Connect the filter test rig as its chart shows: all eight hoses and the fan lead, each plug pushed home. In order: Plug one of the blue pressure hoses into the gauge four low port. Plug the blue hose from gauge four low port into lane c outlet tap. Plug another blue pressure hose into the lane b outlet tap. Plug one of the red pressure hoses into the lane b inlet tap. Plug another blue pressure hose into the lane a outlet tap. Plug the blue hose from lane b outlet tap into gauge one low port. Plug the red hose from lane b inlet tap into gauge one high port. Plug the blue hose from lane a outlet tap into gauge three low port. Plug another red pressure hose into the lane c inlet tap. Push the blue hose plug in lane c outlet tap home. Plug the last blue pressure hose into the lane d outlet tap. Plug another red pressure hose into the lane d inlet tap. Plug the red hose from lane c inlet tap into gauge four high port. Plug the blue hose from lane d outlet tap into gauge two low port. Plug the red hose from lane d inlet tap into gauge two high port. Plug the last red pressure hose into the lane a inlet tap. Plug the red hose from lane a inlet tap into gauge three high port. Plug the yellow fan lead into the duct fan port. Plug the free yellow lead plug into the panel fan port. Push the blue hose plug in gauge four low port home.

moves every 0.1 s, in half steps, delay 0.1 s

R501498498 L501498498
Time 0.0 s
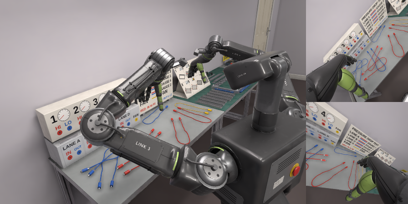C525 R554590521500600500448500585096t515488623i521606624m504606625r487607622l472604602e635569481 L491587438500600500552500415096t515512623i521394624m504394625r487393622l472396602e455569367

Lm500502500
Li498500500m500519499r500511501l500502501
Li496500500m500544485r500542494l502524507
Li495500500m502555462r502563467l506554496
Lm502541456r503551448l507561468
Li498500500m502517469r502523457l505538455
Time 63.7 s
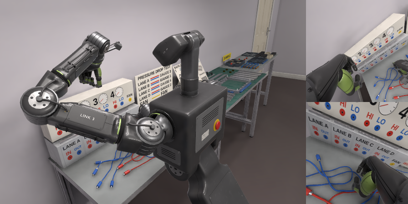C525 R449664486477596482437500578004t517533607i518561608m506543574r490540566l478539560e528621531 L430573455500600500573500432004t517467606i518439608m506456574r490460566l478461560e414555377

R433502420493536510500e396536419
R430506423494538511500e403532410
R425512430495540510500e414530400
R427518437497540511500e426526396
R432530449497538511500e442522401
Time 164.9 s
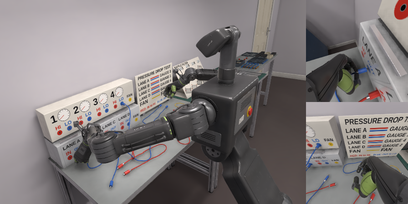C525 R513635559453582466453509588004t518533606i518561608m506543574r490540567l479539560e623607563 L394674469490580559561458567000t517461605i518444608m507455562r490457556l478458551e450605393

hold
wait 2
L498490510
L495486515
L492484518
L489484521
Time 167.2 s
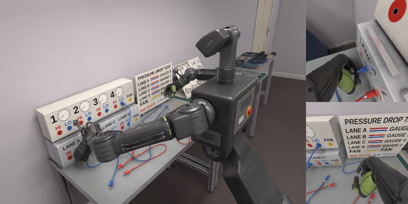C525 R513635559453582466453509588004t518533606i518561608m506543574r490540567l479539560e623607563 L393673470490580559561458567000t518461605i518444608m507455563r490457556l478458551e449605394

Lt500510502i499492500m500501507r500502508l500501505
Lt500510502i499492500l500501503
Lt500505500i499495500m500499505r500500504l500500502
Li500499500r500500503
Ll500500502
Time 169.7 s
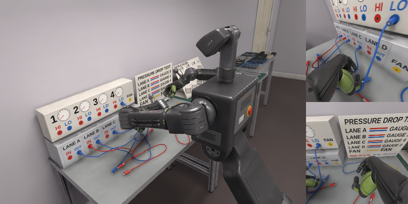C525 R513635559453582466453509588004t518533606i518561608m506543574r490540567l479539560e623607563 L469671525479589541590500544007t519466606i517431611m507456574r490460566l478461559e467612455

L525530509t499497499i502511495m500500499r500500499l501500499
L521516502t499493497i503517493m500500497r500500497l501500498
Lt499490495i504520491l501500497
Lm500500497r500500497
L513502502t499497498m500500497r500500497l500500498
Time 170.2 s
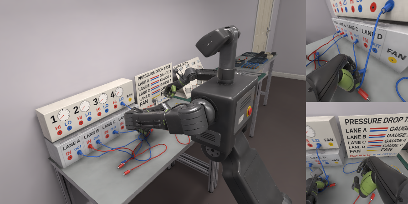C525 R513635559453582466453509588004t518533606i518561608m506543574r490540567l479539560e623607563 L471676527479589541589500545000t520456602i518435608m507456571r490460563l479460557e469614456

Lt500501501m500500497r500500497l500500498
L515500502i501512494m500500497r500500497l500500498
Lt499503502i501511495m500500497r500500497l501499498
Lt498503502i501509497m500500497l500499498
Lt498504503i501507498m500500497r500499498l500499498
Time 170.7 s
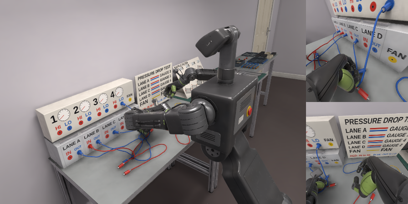C525 R513635559453582466453509588004t518533606i518561608m506543574r490540567l479539560e623607563 L472676527480589541590500544000t520455601i518438607m507456566r490460559l479460554e469615456

Lt499505503i501506499l500499498
Lt499505503i501506498m500499499r500498499
Li501506498m500499501r499498500l500500501
Lt498504502i501506498m500500503r499499502l500501502
Li501506498m500501504r500500503l500501503
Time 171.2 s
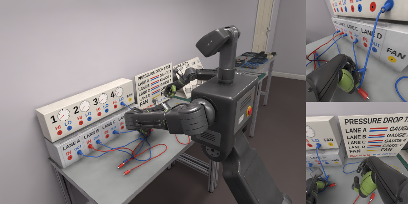C525 R513635559453582466453509588004t518533606i518561608m506543574r490540567l479539560e623607563 L472676527480589541590500544000t519459604i517436609m507455564r490458558l478459552e469614456

Lm500501504r500501503l501501503
Lt499503501i501506498m500500504r500501503l501501503
Lr500501503
Lm500500502l500500502
Lm500500502r500500502
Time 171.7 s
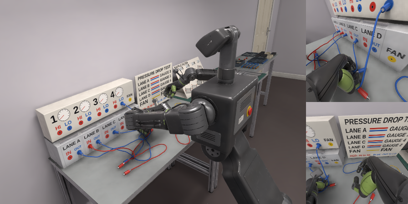C525 R513635559453582466453509588004t518533606i518561608m506543574r490540567l479539560e623607563 L472676527480589541590500544001t519461605i517434610m507456570r490459563l479461557e469615456

L503496494l500500501
L491486487
L482478481
L478474479500502500500
L478476479
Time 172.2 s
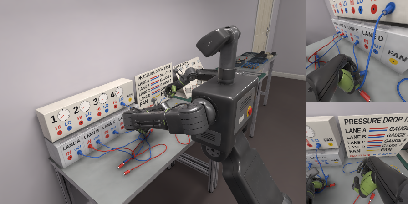C525 R514635559453582466453509588004t518533606i518561608m506543574r490540567l479539560e623607563 L470673525480589542590500543000t518463606i518438609m507456572r490459564l478461558e465612453

L477476478
L475476479m500500501
L477476481
L482480484t500504501i500498500m499500502r500500502l500500502
L490488490
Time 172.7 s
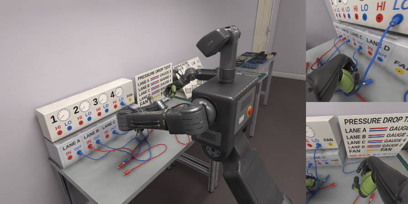C525 R513635559453582466453509588004t518533606i518561608m506543574r490540567l479539560e623607563 L464667520481589542590500543000t518463606i518441608m507456572r490459564l478461558e460609447

hold
Lm500500501
hold
Lt499507500i499494500
Lt498516501i498484500
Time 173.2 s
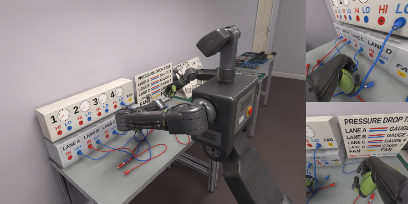C525 R513635559453582466453509588004t518533606i518561608m506543574r490540567l479539560e623607563 L463666519481589541590500543004t518467607i518438608m506457574r490459566l478461560e460609446

Lt497514501
Lt499511501
Lt499505499
Lt499503499
Lt500502498
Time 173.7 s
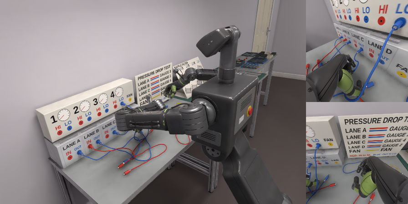C525 R513635559453582466453509588004t518533606i518561608m506543574r490540567l479539560e623607563 L463666519481589541590500543029t516484607i516423608m506457574r490459566l478461560e460609446

L499498493
L498500489t500501499
L496502487
L495502486
L493502484
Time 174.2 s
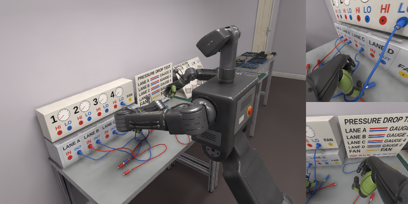C525 R513635559453582466453509588004t518533606i518561608m506543574r490540567l479539560e623607563 L463667518481589542590500543029t516484607i516423608m506457574r490459566l478461560e459609445

L492502483t500500499
L492502480
L491502478t500499500
L492502480
L494502481
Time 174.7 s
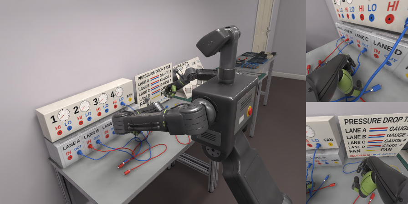C525 R513635559453582466453509588004t518533606i518561608m506543574r490540567l479539560e623607563 L461668513481589542590500543028t516483607i516423608m506456574r490459566l478461560e457610440

L496500487
L497500491
L497500494
hold
hold
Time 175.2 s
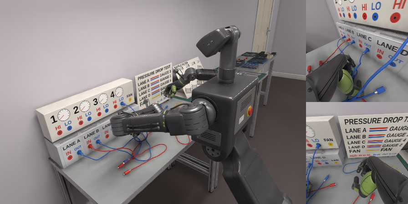C525 R513635559453582466453509588004t518533606i518561608m506543574r490540567l479539560e623607563 L460668511481589541590500543028t516483607i516423608m506456574r490459566l478461560e456610438

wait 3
L500498494
hold
hold
L500498497
hold
L500496494
L496492481
L494486467e487488477
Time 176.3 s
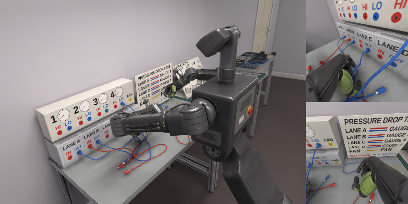C525 R513635559453582466453509588004t518533606i518561608m506543574r490540567l479539560e623607563 L460668510481589541590500543028t516483607i516423608m506456574r490459566l478461560e455610437

L496482452e481482465
L502478441499500499500
L509478437
L519480438496500498500
L529482443
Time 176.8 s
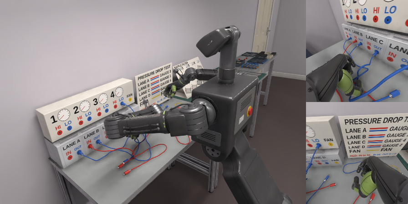C525 R513635559453582466453509588004t518533606i518561608m506543574r490540567l479539560e623607563 L461663496481589541590499543028t516483607i516423608m506456574r490459566l478461560e451607426

L534484446496500498500e495496483
L540486449496500498500e497498491
L545486455494500497500t501493500i501507500e501498504
L541492467494502497500t501487500i501512500e502490514
L522496485i501512500e502488514
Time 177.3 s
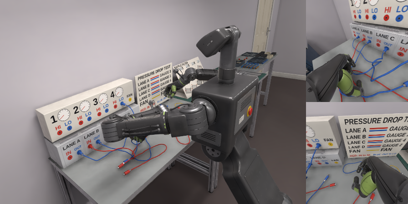C525 R513635559453582466453509588004t518533606i518561608m506543574r490540567l479539560e623607563 L471659483483591537591499542023t516480607i517426608m506456574r490459566l478461560e450605425

Le501492507
Li501506500
Lt501496500
Lt500505499i501504499m500500499
Lt500504499i500501499m501500500
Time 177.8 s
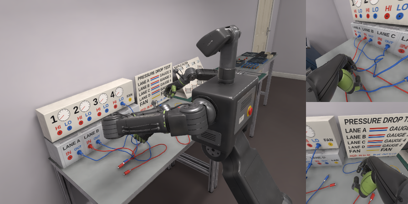C525 R513635559453582466453509588004t518533606i518561608m506543574r490540567l479539560e623607563 L473659482484592536591500542006t517468607i518438608m506457574r490459566l478461560e451604426

L501498499500502500500t500501499i500502499m501500500
L508498506500516500500t501493498i501506498m500500498r500500498l501500498
L516498523500530500500t501488496i502510495m499500497r500500497
L529502558497532500500t500497501i499498501m499500501r500501501l501500500
L541508591496526498500t500501501r500500502e526496577
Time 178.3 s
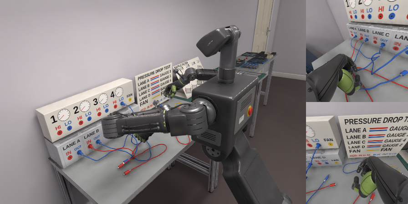C525 R513635559453582466453509588004t518533606i518561608m506543574r490540567l479539560e623607563 L476659486489592538596500528000t518464604i520446604m506457572r490459564l479461558e451603429

L544516612494512500500t500504502r500500502e540502602
L535522617494498500500t500502501l500500501
L524530617493488498500i500499500
L505536608493482498500
L476544583496476498500e553524557
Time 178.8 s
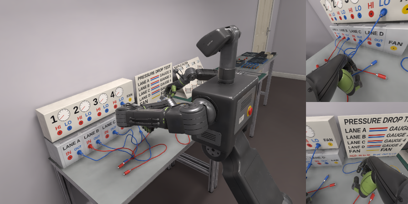C525 R514635559453582466453509588004t518533606i518561608m506543574r490540567l479539560e623607563 L484666517491594532597500526004t518467606i518439608m506457574r490460566l479461560e466608455

L453546555499476499500e537522534
L450536522500482500500e517516512
L460522501500490500500e501508499
L478510494
L492502494
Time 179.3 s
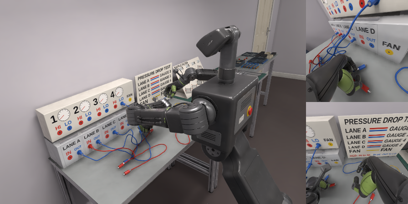C525 R513635559453582466453509588004t518533606i518561608m506543574r490540567l479539560e622607563 L474676527488595528591500540004t518467606i518439608m506457574r490460566l479461560e470611459

L499498496501498501500
hold
hold
hold
L497500497
L493504496
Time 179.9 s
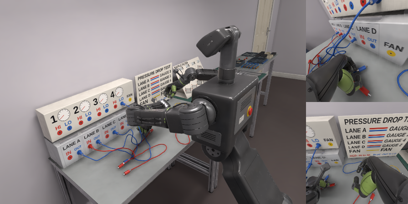C525 R513635559453582466453509588004t518533606i518561608m506543574r490540567l479539560e623607563 L473676527487595528591501541004t518467606i518439608m506457574r490460566l479461560e470611459

L489508491501498499500
L488512490
L489512491500498500500
L489514491500498500500
L492516491
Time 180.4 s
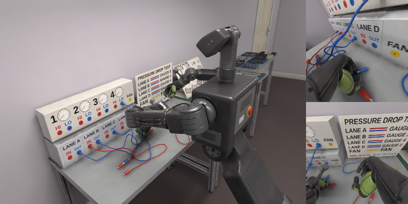C525 R513635559453582466453509588004t518533606i518561608m506543574r490540567l479539560e623607563 L470679526487595528590500543004t518467606i518439608m506457574r490460566l479461560e469613457

L495516491
L495512494
L494506503
L494502508
hold
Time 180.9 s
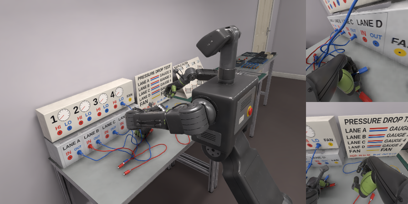C525 R514635559453582466453509588004t518533606i518561608m506543574r490540567l479539560e623607563 L469683525487595528590500543004t518467606i518439608m506457574r490460566l479461560e470615457

L499500501
hold
Lt500496501i500505501
hold
hold
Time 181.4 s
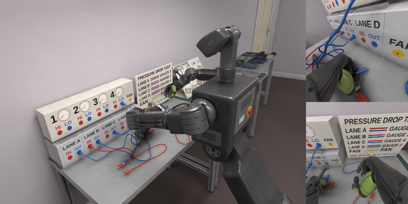C525 R513635559453582466453509588004t518533606i518561608m506543574r490540567l479539560e622607563 L468683526487595528590500543001t518465606i518441608m506457574r490460566l479461560e470615457

Lt500498500i501506500
Lt500501499i501503499
Lt500496497i501506496m500500498r500500498l500500498
Lt501489494i502511493m500500497r500500497
Lt501488494i502512493m500500497l501500497
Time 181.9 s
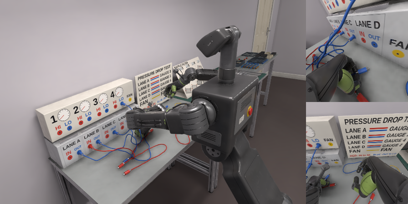C525 R513635559453582466453509588004t518533606i518561608m506543574r490540567l479539560e622607563 L468683526487595528590500543000t518464606i519445607m506457573r490460565l479461559e470615457

L502492496m500500497r500500497
L500480497t501490495i502510495m500500497r500500497l501499497
L499464499t500494497i500506497m500500497r500500497
L500456497t501496498i501505498m500500497r500500497l500500498e491472503
L500462497t500495498m500500497r500500497l500500498
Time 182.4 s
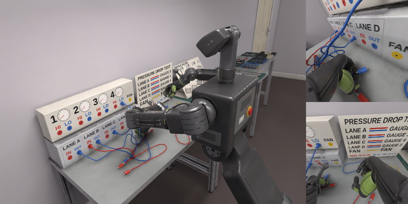C525 R513635559453582466453509588004t518533606i518561608m506543574r490540567l479539560e623607563 L468678526487595528590500543000t518463606i519446607m506457568r490460561l479460555e468611457

Lm500500497l500500498
Lm500500497r500499498l500499498
L500498497
Lm500499498r500499498l500499499
L514492495500504500500
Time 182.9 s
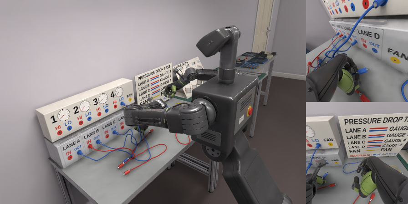C525 R513635559453582466453509588004t518533606i518561608m506543574r490540567l479539560e623607563 L468675526487595528590500543000t517464606i519446608m506457564r490459557l479459552e468610457

L537484490500510500500
L556468478500516500500m500499499r499499499l500499499
L567446460500520500500
L553426440503516497500t501494497i501506497r499498499e471468475
L521414426506506497500t501492496i501507496r500499500e458458457
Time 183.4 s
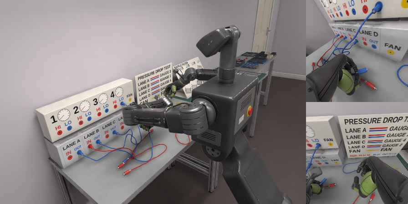C525 R514635559453582466453509588004t518533606i518561608m506543574r490540567l479539560e623607563 L481666520491595530595500531000t517464606i519446608m506455562r490458556l478458551e464606454

L482414419507496496500t501491495i501509495e450460437
L453424418507490490500t501490495e446462419
L432436421509484489500t501489494i502510494
L416448425510480488500t502488493i503511493
L406456432510478488500t501489494i502510494
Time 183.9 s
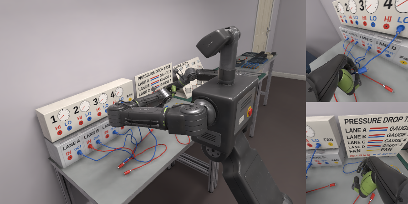C525 R513635559453582466453509588004t518533606i518561608m506543574r490540567l479539560e622607563 L472646500494593538592491537000t518463606i519447608m506455562r490457556l478458551e451597430

L400466437510476488500t501491495i501509495e474482387
L396474441512476489500t501495498i501505498e484486389
L393482444512476489500e492490395
L392488445513476491500e499494402
L390490449516478491500e506498415
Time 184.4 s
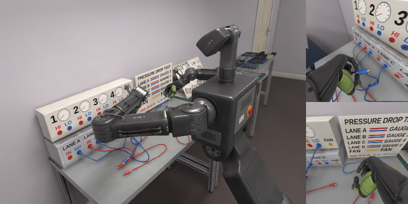C525 R513635559453582466453509588004t518533606i518561608m506543574r490540567l479539560e623607563 L444639484495588546580476555000t517463606i520446608m506455562r490457556l478458551e447594401

L390494452514478492500
L388500454513478493500
L387504461513480493500t501493497i501507496
L387508466512484492500t501491496i501508495
L390510479509486495500t502490495i502509494
